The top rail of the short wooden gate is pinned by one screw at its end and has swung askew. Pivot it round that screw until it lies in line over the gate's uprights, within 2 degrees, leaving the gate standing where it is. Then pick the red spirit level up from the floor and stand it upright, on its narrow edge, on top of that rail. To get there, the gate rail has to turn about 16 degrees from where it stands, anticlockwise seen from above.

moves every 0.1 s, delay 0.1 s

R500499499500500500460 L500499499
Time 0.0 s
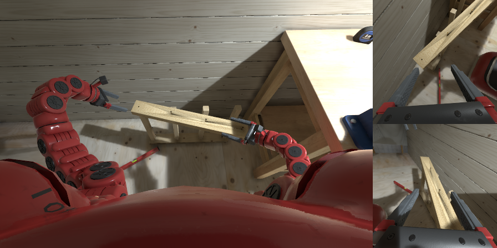C562 R542677340427544552553488584080e580651257 L417665364540586531559502419080e399617295

R500502500499501499460 L496501497
R500506500498504499460 L490504493500501499500
R499515500495508498460 L480510486501501499500
R499524500492512497460 L469516478501502498500
R498532500490516496460 L459521471502502497500
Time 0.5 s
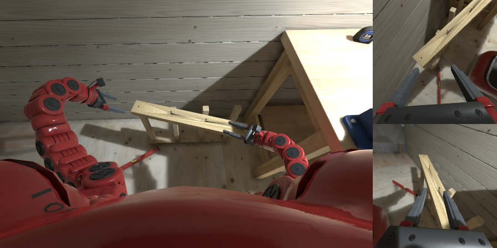C562 R542679341430546554557490582035e579651256 L413667362541586531559501419080e397617294

R499537499488518495500 L453525467502503497500
R499539499488520494500 L450527465502503497500
R500540499488521494500 L448528464502503497500
R499541498487521494500 L447527464502503497500
R499540498488521494500e493498496 L447528464502503497500
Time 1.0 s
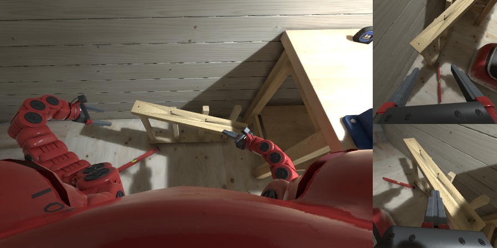C562 R542694341447560560574498567000e574651250 L395677350546583532556501417080e390621286

R499540498487520494500 L449528464501502497500
R499539498488520494500 L452526467501502497500
R499537499489520494500e470518504 L461522471501502498500
R499536498489519494500e458525503 L470515477501503499500
R501531497490517495500e455525503 L481509484
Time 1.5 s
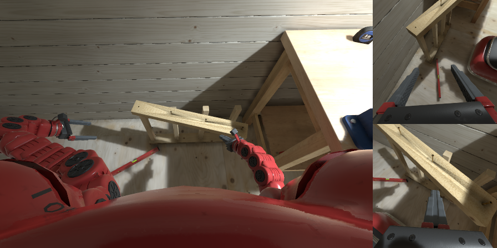C562 R541710341468573560589500546000e570653250 L377687337551580532553500415080e381620287

R502524497492514496500e461519504
R502515497494509497500e473512504
hold
hold
hold
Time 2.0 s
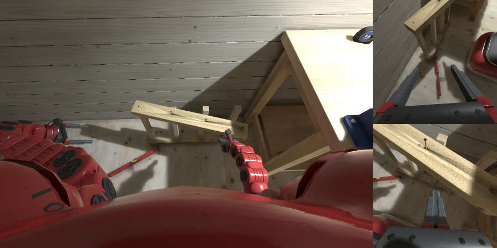C562 R541718340481580557595500533000e557659251 L373689334551580531552500414080e377618288

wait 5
L501498499
hold
hold
R502499501
R503498508501501501500e496502507
R506498515e492504514
R509498521502501501500e489506519
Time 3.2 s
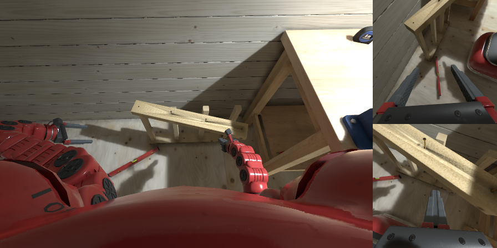C562 R542718340481580557595500532000e556660251 L373689334551580531552500414080e377618287

R511499522502500501500e490506521
R514500521
R514500520502500500500
R515501522502500500500
R515501527502500500500
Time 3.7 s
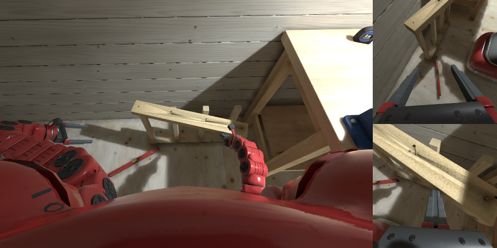C562 R546718348480578559595501532000e554661259 L373689334551580531552500414080e377618287

R514500534503500501500
R513499538503500501500
R512499540504500501500
R511498541504501501500
R509498540504501501500
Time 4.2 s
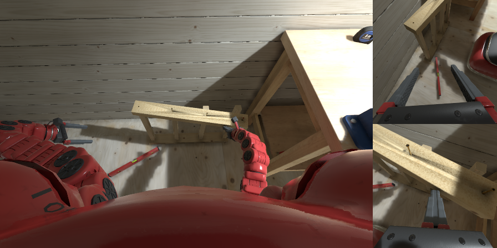C562 R551719361479576561595501532000e557661270 L373689334551580531552500414080e377618287

R507498539
R505498535503500500500
R505498532503500500500
R504498526
R503499521
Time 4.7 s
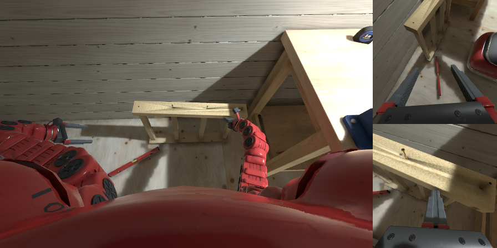C562 R553718376478573564595501532000e558660284 L373689334551580531552500414080e377618287

R502498519502501500500
R502499515
R501499510
R501498505
R501498493500500500500
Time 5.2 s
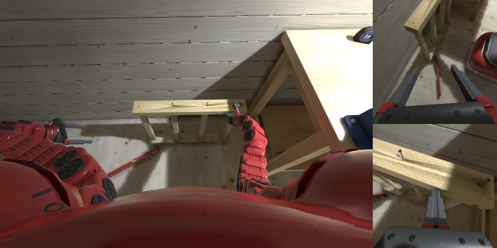C562 R554719383478572566595500531000e558658290 L373689334551580531552500414080e377618287

R501496481499499500500
R501485469499497500500e508501471
R501471462498493499500
R499454463498489499500
R499439469499486499500
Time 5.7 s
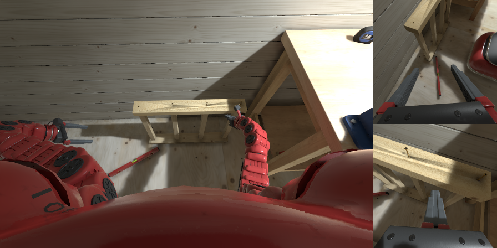C562 R554715376477573565594500533000e560658283 L373689334551580531552500414080e377618287

R498431473499484500500
R498427475499483500500
R498425476498482500500e530470504
R499425476498481500500e534467509
R500425476498481500500e539462512
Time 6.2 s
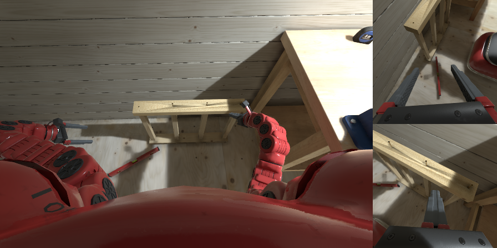C562 R554690366467574559587499550000e567651278 L373689334551580531552500414080e377618287

R500426476498481500500e545457512
R499428476498482500500e548452511
R500431477498483500500e549448510
R499444479497486500500e541453508
R500456484498489500500e532461506
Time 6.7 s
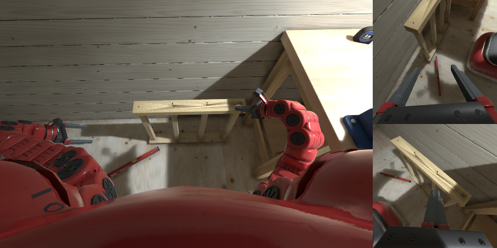C562 R553662357456575549573498568000e583635280 L373689334551580531552500414080e377618287

R500473489e519475504
Re510486503
hold
hold
R500499499
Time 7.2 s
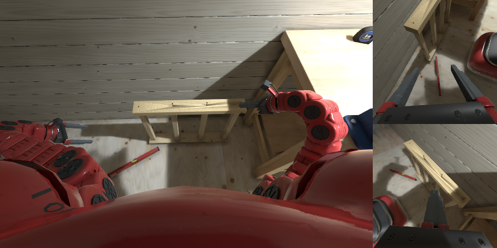C562 R553651353452576544567499575000e591625282 L373689334551580531552500414080e377618287

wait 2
R500502499 L500501500
R500506499e500507501 L500505500e500507501
R500512499e500513501 L500511500e500513501
R500518499e501520501 L501517499e500520500
R501523499e500525501 L501523499e500525500
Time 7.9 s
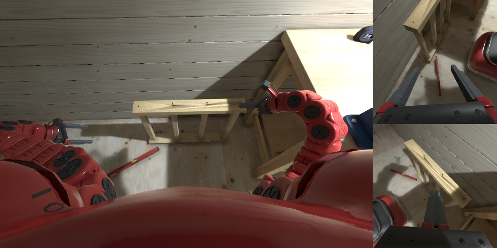C562 R553651353451576543566500575000e591625282 L373689334551580531552500414080e377618287

R501529499e499529500 L501529499e500528501
R501533499e499532499 L500533499e499530502
R500533500e499532499 L500533500e499531502
R500533500e499532500 L500532500e499532501
R500531499e499531500 L501531499e500531501
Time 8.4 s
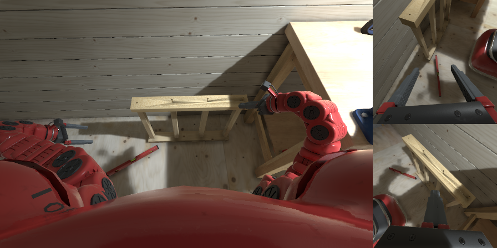C562 R553652353451576543566500575000e591625281 L373690334551580531552500414080e377618288

R501528499e500530501 L501528499e501530500
R501528499e500530501 L501528499e501530500
R501528499e500530501 L500528499e500530501
R500530499e500531501 L500530500e500531501
R500531499e500531501 L500530500e500531501
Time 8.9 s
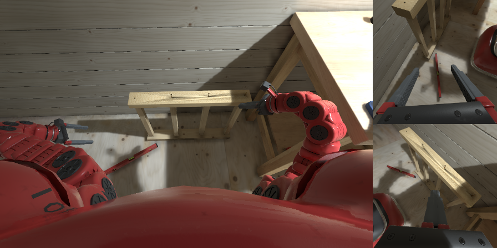C562 R553653353451576543566500575000e591626281 L373691334551580531552500414080e377619287

R500531500e500532501 L501531500e500532501
R500531500e500532501 L501531499e500532501
R500530500e500532501 L501531499e500532501
R500530499e500532501 L500530499e500531500
R501530499e500531501 L500529499e500531500
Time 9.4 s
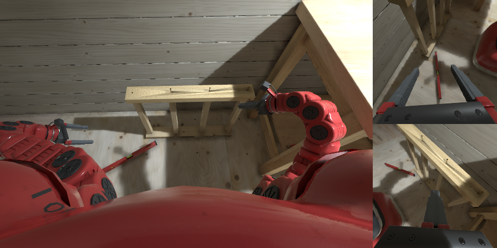C562 R553653354451576543566500575000e591625281 L373691334551580531552500414080e377619288

R501531499e500531500 L500530500e500531501
R501530499e500531501 L500529500e500531500
R500529499e500531501 L500529500e500531501
R500529499e500531501 L500529499e500531500
R500530500e500531501 L500530499e500531501
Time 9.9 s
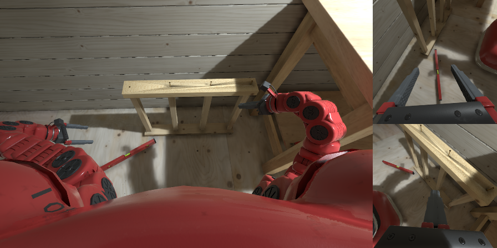C562 R553653353451576543566500575000e591626281 L373690334551580531552500414080e377619288

R500531500e500532501 L501531499e500532501
R500529500e500531501 L501529500e501531500
R500525499e501528502 L501525500e501529500
R501519499e501523502 L500519500e501524500
R500513499 L500512500e500516500
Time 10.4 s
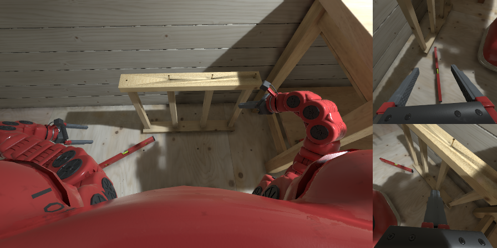C562 R553652354451576543566500575000e591625282 L373690334551580531552500414080e377618288

hold
hold
L500500499
hold
hold
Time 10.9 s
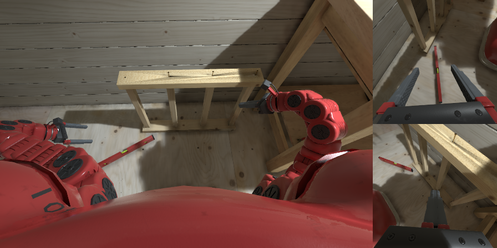C562 R553651353451576543566500575000e591625282 L373689334551580531552500414080e377618287

hold
R501501499 L501501499
R501504499e500506501 L501504499e500506501
R501510499e501511501 L501510500e500511501
R500516500e501518501 L500516500e500517501
R500522500e500524501 L500522500e500523501
R500528500e500529500 L500527499e500528501
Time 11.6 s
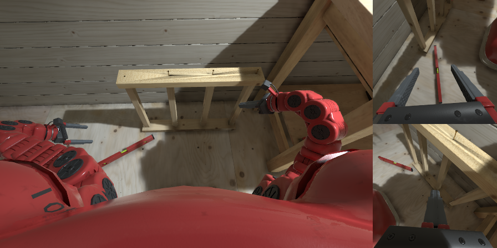C562 R553651353451576543566500575000e591625282 L373689334551580531552500414080e377618287

R500533499e499533499 L500533499e499532501
R500537499e498535498 L500536500e499533501
R500535499e498534499 L500534500e499532501
R500532500e499532500 L501532500e500531501
R501530500e500530500 L501530499e500530501
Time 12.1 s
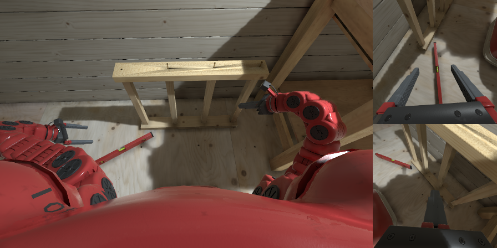C562 R553653353451576543566500575000e591626282 L373690334552580531552500414080e377619288

R501528500e501529501 L500528499e500530500
R501528500e501530501 L500528500e500530500
R500529499e500531501 L500529500e500531500
R500530499e500531500 L500530500e500531501
R500531499e500532500 L500531499e500531501
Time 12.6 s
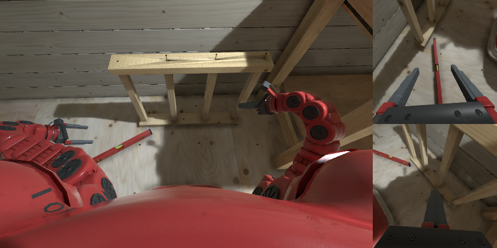C562 R553653354451576543566500575000e591626282 L373690334551580531552500414080e377619288

R500531500e500532500 L500531499e500532501
R500531500e500532501 L501531500e500532500
R500529500e500530501 L501529500e500531500
R500528499e500530500 L500528500e500530500
R500528499e500530501 L500528499e500530500
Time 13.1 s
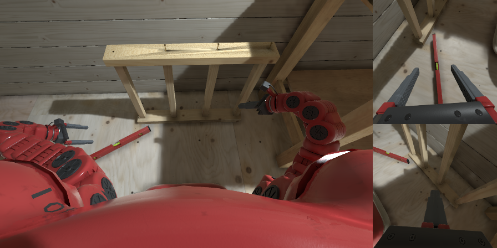C562 R553653354451576543566500575000e591626282 L373691334551580531552500414080e377619288

R501530499e500531500 L500529500e500530500
R501529500e500530500 L500528500e500530501
R501530500e500531500 L500529500e500530501
R500530500e500531501 L500530500e500531500
R500529500e500531501 L501529500e500531500
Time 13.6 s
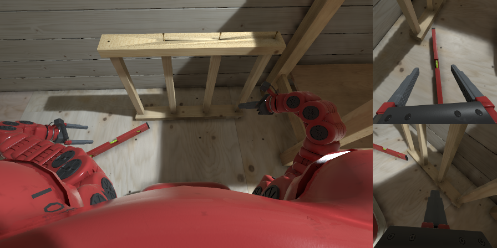C562 R553653354451576543566500575000e591626282 L373690334551580531552500414080e377619288

R500528500e500530501 L501528500e500530500
R500526500e501528501 L500526499e501528500
R500522499e502526502 L500522500e501527500
R500517499e502520502 L500516500e501521500
R500510499 L500510500e500514500
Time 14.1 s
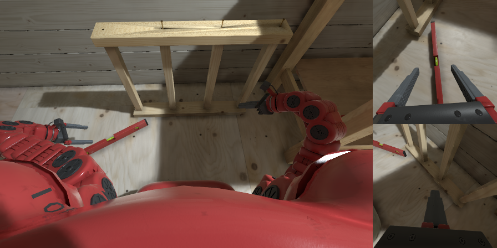C562 R553652354451576543566500575000e591625282 L373690334551580531552500414080e377618288

hold
hold
hold
R500500500
hold
hold
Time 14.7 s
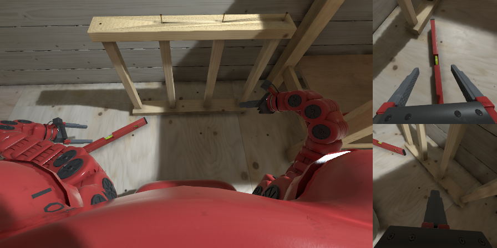C562 R553651354451576543566500575000e591624282 L373689334551580531552500414080e377618288

L503506501499500502500
L507515502498499504500
L512527504496499506500
L515536506495499507500
L518541508496499506500
L519542510
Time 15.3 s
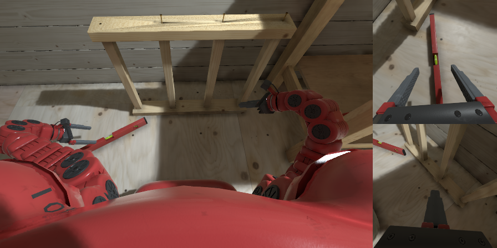C562 R553651354451576543566500575000e591624282 L376695335547583529552500415080e381623288

L520540511499500503500
L520538512
L517533510
L514527509
L511521507
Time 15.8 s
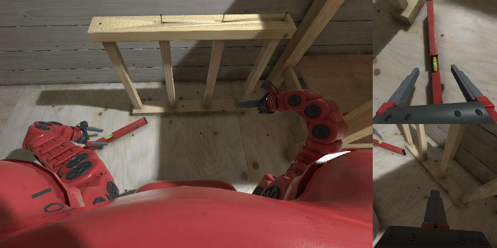C562 R553651354451576543566500575000e591624282 L383711339545585527552499415080e387630293

L508516506
L505511504
hold
L501502500
L500500500500500500460
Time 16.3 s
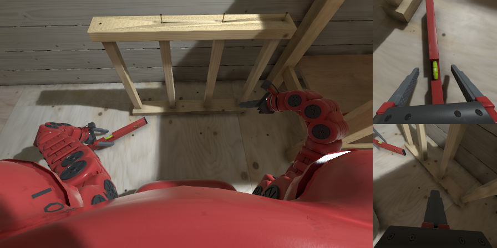C562 R553651354451576543566500575000e591624282 L387718341544586527552500415080e388631297

L500499500500500500460
L500499500500500500460
L500498500500500500460
L500498500500500500460
L500498500500500500460
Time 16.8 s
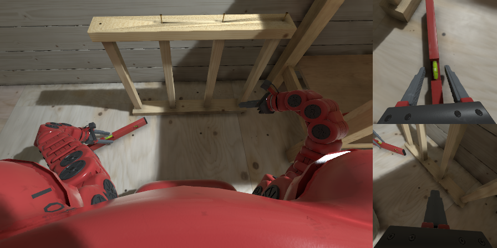C562 R553651354451576543566500575000e591624282 L386718341544586527552500415041e388631297

L500499500
hold
L500498500
L500493500
L500486500
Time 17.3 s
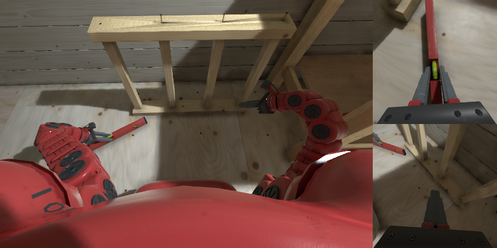C562 R553651354451576543566500575000e591624282 L386718341544586527552499415022e388631297

L500476498501499500500
L501469495
L500462492
L502460490
L501464491
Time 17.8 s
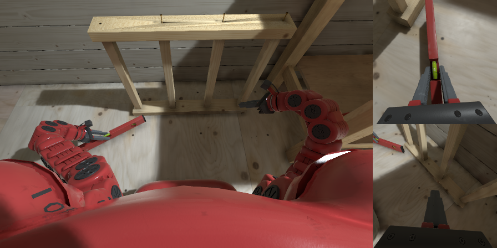C562 R553651353451576543566500575000e591624282 L386708340543586527553500415022e390632290

L503473492
L502482496500501499500
hold
hold
hold
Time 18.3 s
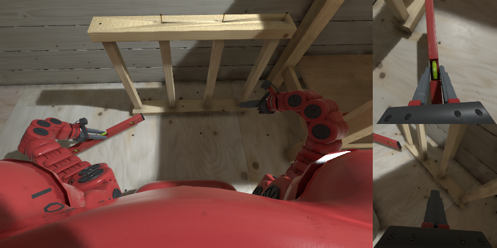C562 R553651354451576543566500575000e591624282 L387700338544586527553500415022e389631284

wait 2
R500496500e499498500 L500494499e501494501
R500491500e499492500 L500489499e500489501
R500483500e499485500 L500482500e500482501
R500476499e500477500 L500474500e500475501
R500469499e501472501 L500468500e499471500
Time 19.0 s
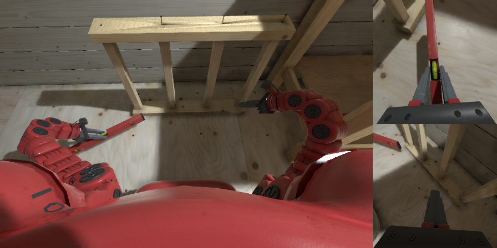C562 R553651354451576543566500575000e591625282 L387700337544586527552500415022e389630284

R500464499e502468502 L500463500e499468498
R500465500e501468502 L500463500e499468499
R500465500e501468502 L499464500e499468499
R500469500e500470501 L499467499e500469500
R500469500e500471501 L499468499e500470500
